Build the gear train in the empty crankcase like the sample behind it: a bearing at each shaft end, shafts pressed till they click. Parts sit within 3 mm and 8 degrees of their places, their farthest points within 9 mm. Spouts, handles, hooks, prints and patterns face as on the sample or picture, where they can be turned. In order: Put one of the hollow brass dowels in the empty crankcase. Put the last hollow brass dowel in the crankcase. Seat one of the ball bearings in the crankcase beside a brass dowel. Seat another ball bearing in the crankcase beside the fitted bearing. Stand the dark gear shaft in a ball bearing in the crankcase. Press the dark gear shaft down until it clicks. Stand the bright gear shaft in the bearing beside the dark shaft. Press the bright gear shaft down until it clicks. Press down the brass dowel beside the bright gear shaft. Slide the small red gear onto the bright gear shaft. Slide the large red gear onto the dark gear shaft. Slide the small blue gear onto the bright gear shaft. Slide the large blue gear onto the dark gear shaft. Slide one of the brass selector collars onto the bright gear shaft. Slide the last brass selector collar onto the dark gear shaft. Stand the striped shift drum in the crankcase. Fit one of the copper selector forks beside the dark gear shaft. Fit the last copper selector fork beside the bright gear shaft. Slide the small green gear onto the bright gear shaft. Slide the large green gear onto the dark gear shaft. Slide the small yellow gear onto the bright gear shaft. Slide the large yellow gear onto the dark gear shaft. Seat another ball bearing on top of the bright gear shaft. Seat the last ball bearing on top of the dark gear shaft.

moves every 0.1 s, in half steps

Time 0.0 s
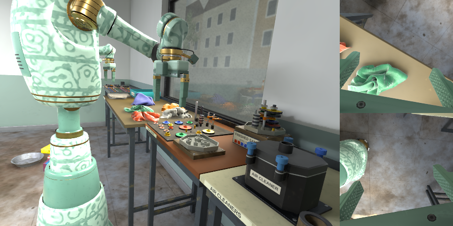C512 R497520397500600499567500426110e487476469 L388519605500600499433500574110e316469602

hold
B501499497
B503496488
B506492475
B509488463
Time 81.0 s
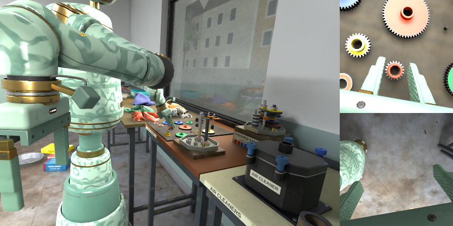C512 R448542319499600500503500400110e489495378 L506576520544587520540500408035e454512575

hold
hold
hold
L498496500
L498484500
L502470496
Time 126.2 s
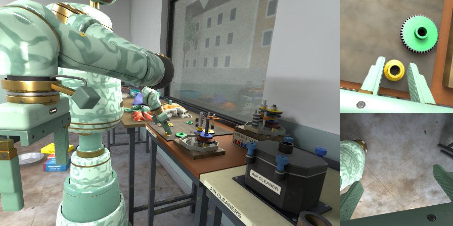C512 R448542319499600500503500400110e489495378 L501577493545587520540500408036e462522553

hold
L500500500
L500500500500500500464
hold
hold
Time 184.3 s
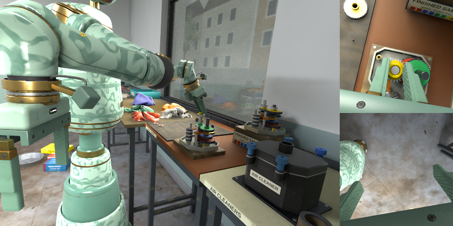C512 R448542319499600500503500400110e489495379 L539540467545587520541500409022e488498523

L498538500
L498538500
L498528500
L498514500
hold
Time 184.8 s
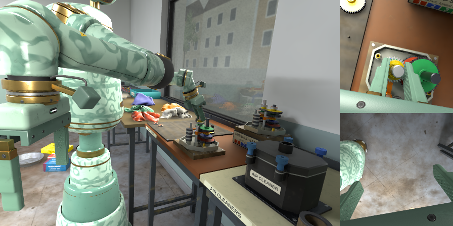C512 R448542319499600500503500400110e489495379 L539549467545587520541500409022e486501523

hold
hold
L498504500500500502510
L498504500500500502508
L500500500
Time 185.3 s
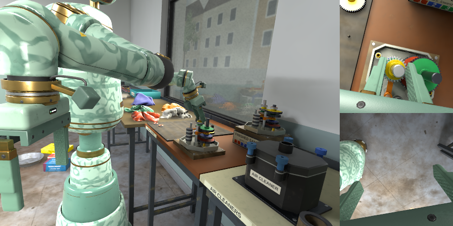C512 R448542319499600500503500400110e489495379 L539550467545587520540501409030e486501522

hold
L500490500
L500478500
L508462506
L522446516
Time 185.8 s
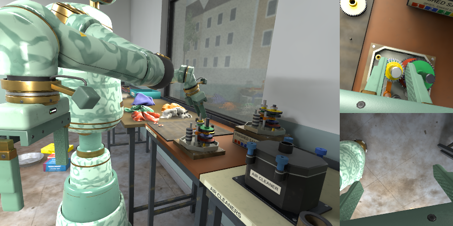C512 R448542319499600500503500400110e489495379 L540544467545587520540500409030e487499523

L544456530
L568488544
L580518553
L580532557
L570540564
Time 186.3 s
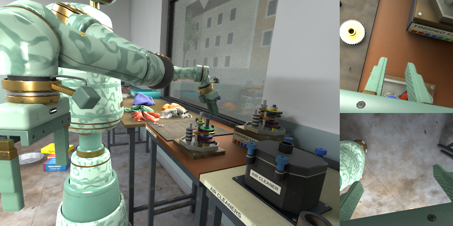C512 R448542319499600500503500400110e489495379 L559545480544588520541501409030e489495525

L556544572
L537548582
L517550588
L497550592500500498506
L483548590
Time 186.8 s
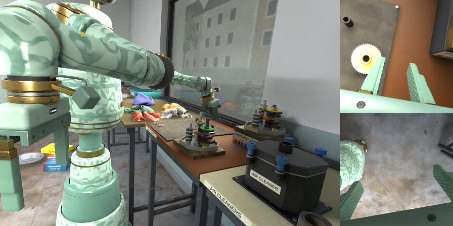C512 R448542319499600500503500400110e489495378 L565558503545587520541501409036e486499536

L477550582
L480556568
L486554546
L494542520
L498526504
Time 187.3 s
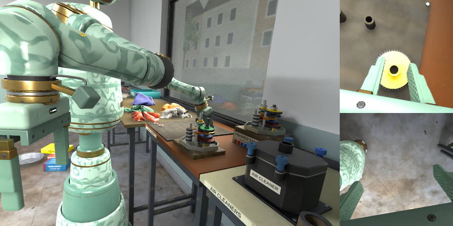C512 R448542319499600500503500400110e489495378 L561571516545587520541500409036e481504546

hold
hold
hold
hold
L502504498
L502510498
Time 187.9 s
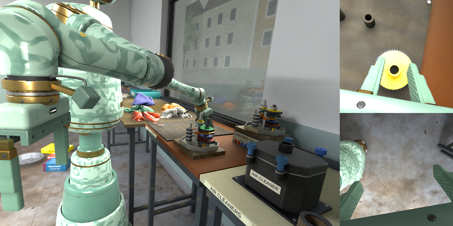C512 R448542319499600500503500400110e489495379 L562573515545587520541500409036e480505545

L500516500
L498518502
L498512500
L500506500
L500502500
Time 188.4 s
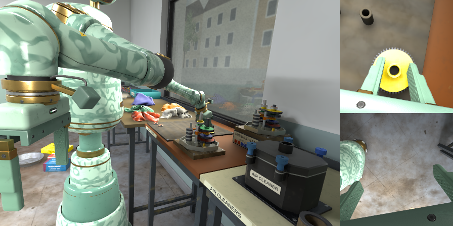C512 R448542319499600500503500400110e489495379 L562576515545587520541500409036e480506544

hold
L498500500500500500464
hold
hold
hold
L500496500
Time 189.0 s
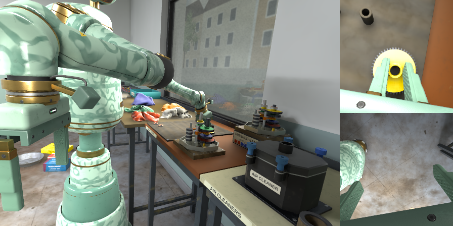C512 R448542319499600500503500400110e489495379 L562576515545587520541501409022e480506543

L500486500
L500468498
L502444490
L506424478
L512420456
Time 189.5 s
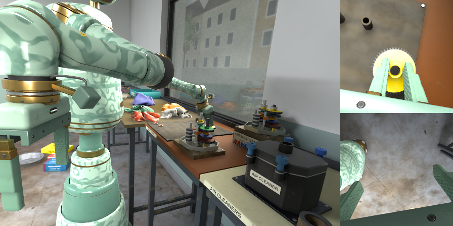C512 R448542319499600500503500400110e489495378 L562566513545587520541501409022e482503545

L518428432
L525442416
L525450410
L517454406
L507454406
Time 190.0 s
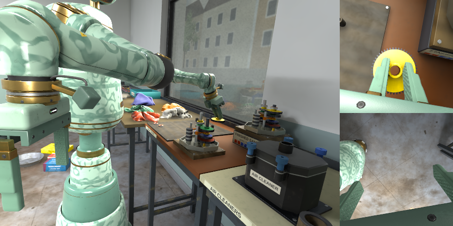C512 R448542319499600500503500400110e489495379 L568551491544587521541501409022e488496527

L491454408
L475452412e506476448
L459454418e502484464
L447454426e500492474
L434458432e498498480
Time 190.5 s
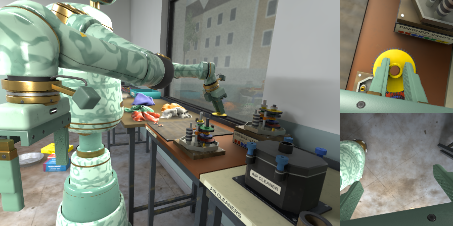C512 R448542319499600500503500400110e489495378 L560539468545587520541501409022e490491514

L430464434
L432480442
L440496450
L464514472
L488524490
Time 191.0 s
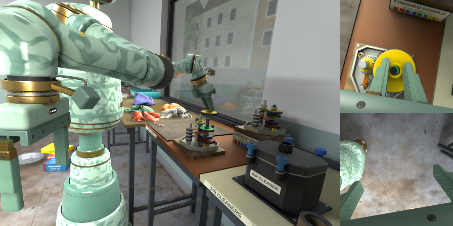C512 R448542319499600500503500400110e489495378 L545536454545587521541501409022e488493508

L498518500
hold
L498498502
hold
hold
hold
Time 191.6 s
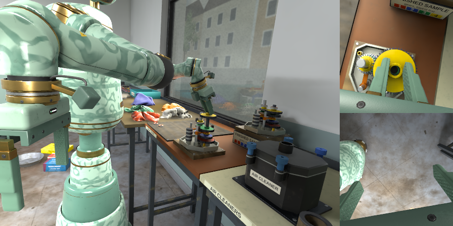C512 R448542319499600500503500400110e489495378 L545538454545587520541501409022e488494508

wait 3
L500500502
L500504502
L498508502
L498510500
L498514500
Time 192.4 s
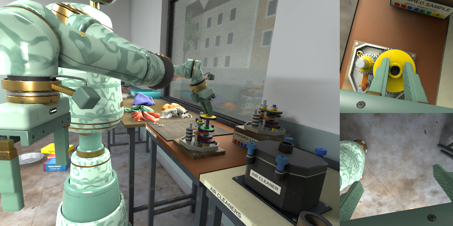C512 R448542319499600500503500400110e489495378 L545540455545587520541501409022e487495508

L498516500
L500518500
L500518500
L498518502
L498520502
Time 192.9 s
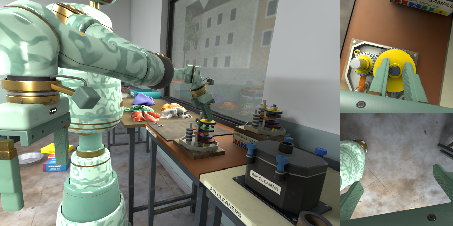C512 R448542319499600500503500400110e489495378 L545546454545587520541501409022e486497507

L500520500
L500516500
L498508502
hold
hold
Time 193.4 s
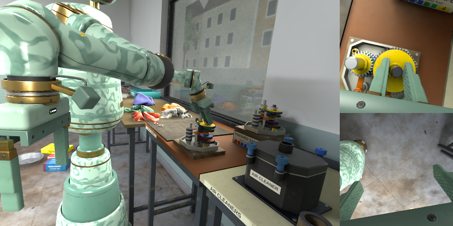C512 R448542319499600500503500400110e489495378 L545550454545587520541500409022e486498507

hold
L500500500500500500510
L500500500500500500508
hold
hold
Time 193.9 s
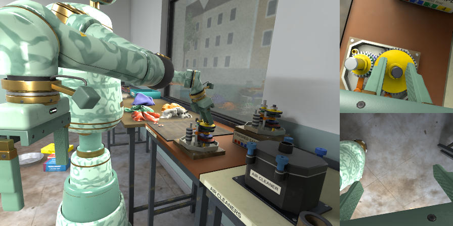C512 R448542319499600500503500400110e489495378 L545550455545587520541500409030e486498507

L498492500
L498478500
L500458502
L498434502
L490420512
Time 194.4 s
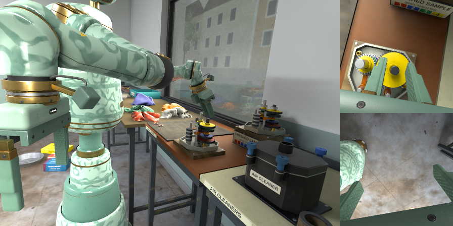C512 R448542319499600500503500400110e489495378 L545539455545587520540500409030e487496508

L478422532500502500500
L464450554500504500500e512496570
L452492572500506500500
L445524582502506502500
L443540582502506502500
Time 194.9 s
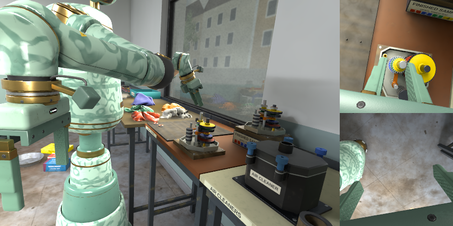C512 R448542319499600500503500400110e489495378 L535532469546587518536500407030e488497528

L443544580
L443544580500504502500
L445544582502506502500
L443544582502506502500
L443544580500506500514e441526586
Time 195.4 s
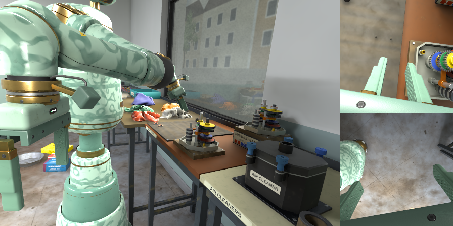C512 R448542319499600500503500400110e489495378 L519544493547587515531500405030e478504552

L443544580500506500500e433522584
L445544580502506502500
L445542580502506502500
L445542578500506500500
L445542578500506500500
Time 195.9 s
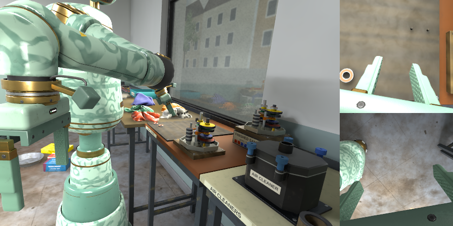C512 R448542319499600500503500400110e489495378 L504556514548587513525500403044e459506575

L445542580500506500500
L445542578500506500500
L452546570
L460554560500504502500
L472552540
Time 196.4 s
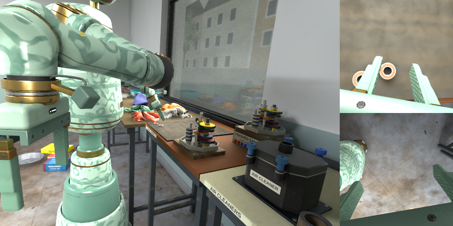C512 R448542319499600500503500400110e489495378 L492569533548587510521500402044e440499590

L486540518
L498526504
L500512500
hold
hold
L498504498
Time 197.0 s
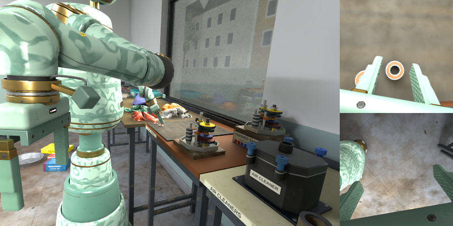C512 R448542319499600500503500400110e489495378 L491574534548587510521500402044e438500591

L498510498
L498516498
L500520500
L500514500
L500506500
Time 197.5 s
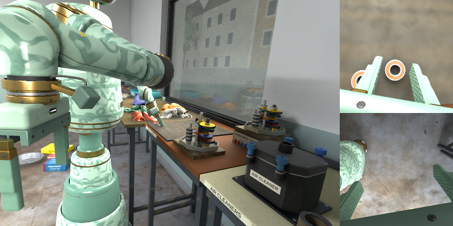C512 R448542319499600500503500400110e489495378 L491578534548587510521500402044e438502590

hold
hold
L498500500500500500460
L500500500500500500460
L500500500500500500469
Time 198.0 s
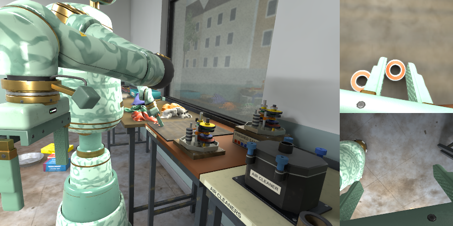C512 R448542319499600500503500400110e489495378 L491578534548587510521500402031e438502589

hold
L500498500
L500486500
L504468494
L518452474500498500500
L536444450500496500500
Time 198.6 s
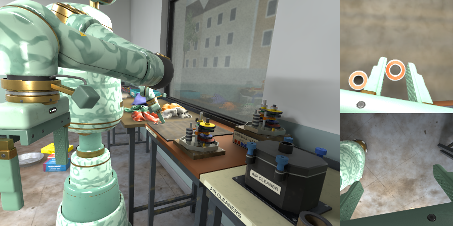C512 R447542319499600500503500400110e489495378 L493571530548587511522500402030e440501589

L550444432500494500500
L557446424502492500500
L557448420500492500500
L557448418500494498500
L559448420500494498500e581508421
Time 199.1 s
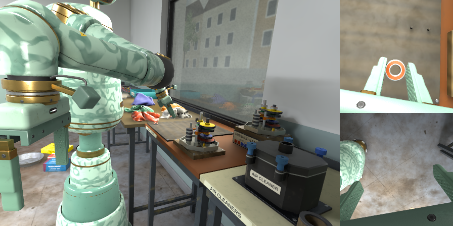C512 R448542319499600500503500400110e489495378 L508556509547587514528500404030e459509573

L559448420500492500500
L559448420500492500500
L559448420500494498500
L557448422498494498500
L557446422498494500500
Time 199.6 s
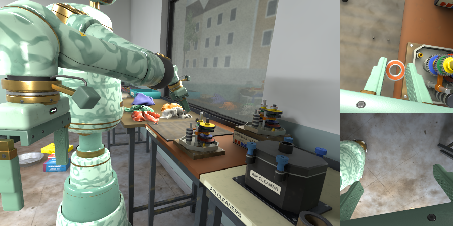C512 R448542319499600500503500400110e489495378 L525543487546587517534500406030e478506549

L557446420500492500500
L557450420500492500500
L555464424498494498500
L548482432498496498500
L530506458
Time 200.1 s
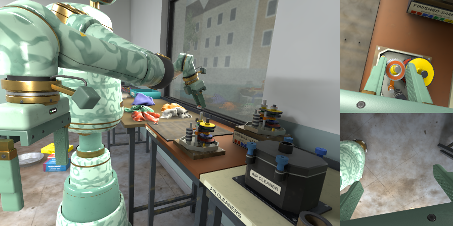C512 R448542319499600500503500400110e489495378 L539534467544587520540501408030e488497525

L512522486
L502520502
hold
hold
hold
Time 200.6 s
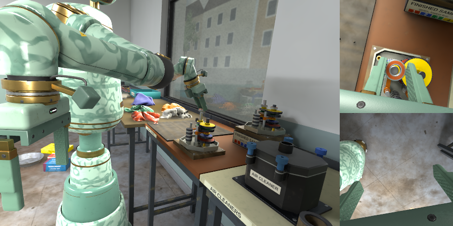C512 R448542319499600500503500400110e489495378 L539537467545587520540500408030e487499523

L498504500
L496510500
L498512500
L500512500
L500514500
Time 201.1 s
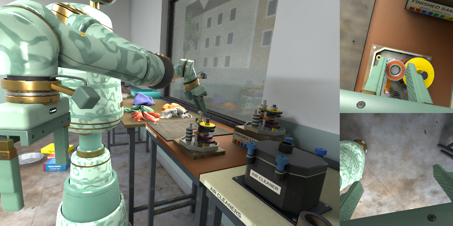C512 R448542319499600500503500400110e489495378 L539540467545587520540500408030e487500522

L498516500
L498516500
L500518500
L500518500
L498516500
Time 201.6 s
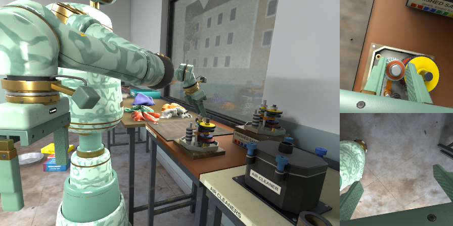C512 R448542319499600500503500400110e489495378 L539544467545587520540500408030e486501522

L498510500
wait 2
L500504500
hold
L500502500
L500500500500498502510
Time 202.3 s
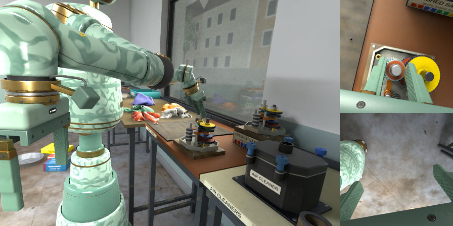C512 R448542319499600500503500400110e489495378 L539545467545587520540500408030e486502522

L500500500500498502507
L500500500500500500500
hold
L498496500
L500486500
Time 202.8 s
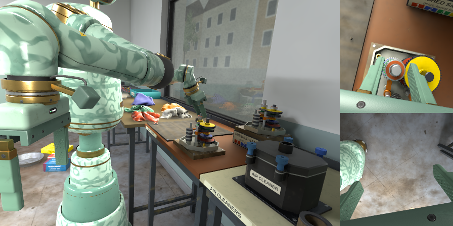C512 R448542319499600500503500400110e489495378 L539544467545587520540500409037e486502522

L502476502
L500480502
L500490502500498500500
hold
L500500500
hold
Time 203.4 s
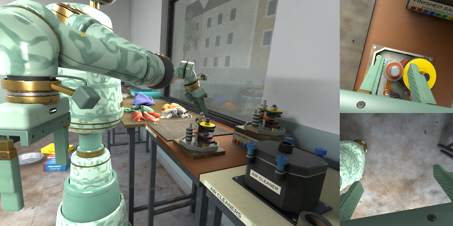C512 R448542319499600500503500400110e489495378 L540541467545587521541500409037e487500522

L498500500500500500481
hold
hold
hold
L500504500
L500512500
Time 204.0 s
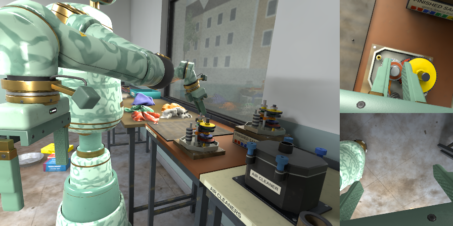C512 R448542319499600500503500400110e489495378 L539541467545587520541500409018e487500522

L498520500
L498522500
L498524500
L500528500
L500530500
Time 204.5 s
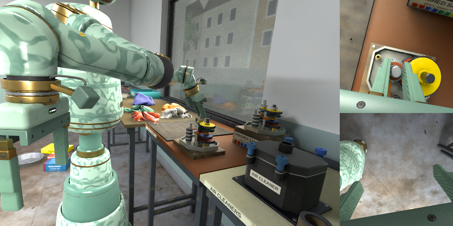C512 R447542319499600500503500400110e489495378 L540546467545587521541500409018e486502522

L498534502
L498538502
L500540502500500504500
hold
hold
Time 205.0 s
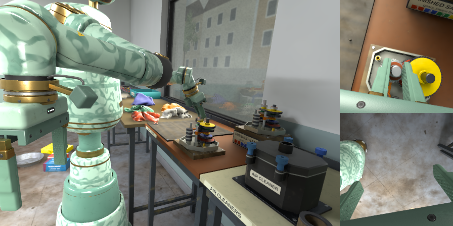C512 R447542319499600500503500400110e489496379 L540546467547585522541500409018e485502521

L498524502
L498504502
L498468502
L494430506
L476422530
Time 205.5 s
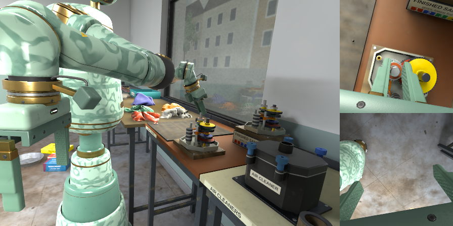C512 R448542319499600500503500400110e489495378 L539539467545587521541501409018e487500522

L456446556
L445488576
L439522584
L435540586e461530590
L435544584e453532588
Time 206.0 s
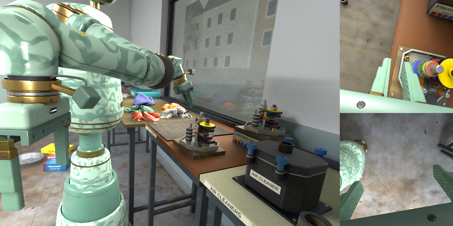C512 R448542319499600500503500400110e489495378 L525537486545587520541500409018e482502544

L435544584e447528588
L435544586500500502526e439524588
L437544586
L435544586
L435544586
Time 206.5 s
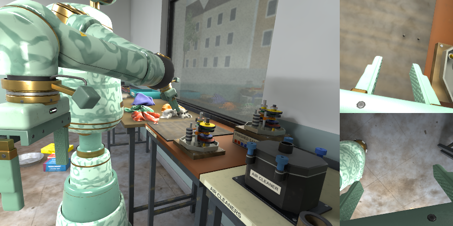C512 R448542319499600500503500400110e489495378 L508548509545587520540500409044e465508568

L435544584
L437542584502500500500
L437542584
L437544582
L439546580
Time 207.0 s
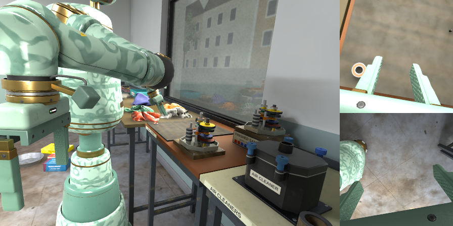C512 R448542319499600500503500400110e489495378 L491560531545587520541500409044e443502588

L446550572
L456554558
L476550534
L492538512
L498520502
